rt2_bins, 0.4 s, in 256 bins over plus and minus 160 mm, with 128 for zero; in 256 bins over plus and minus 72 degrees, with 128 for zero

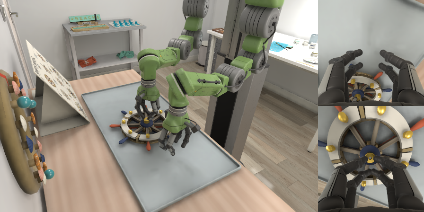R 499 69 62, 1 0 -100, 57 -82 0, 12, tips 18 -14 145, 18 14 146, -18 6 146, -18 -5 146. L 512 301 72, 0 0 -100, 97 26 0, 40, tips 19 28 147, 18 -28 147, -18 -28 146, -18 28 146. Base. Camera 877 795 630, -43 -73 -54, -87 50 3

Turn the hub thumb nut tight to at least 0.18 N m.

0 126 139 128 129 128 40 255 129 131 127 128 124 126 128 125 125 128 131 126 128 128 128 128 128 128 174 128 128 128 128 128 128 128 128 128 128 128 128 128 128 128
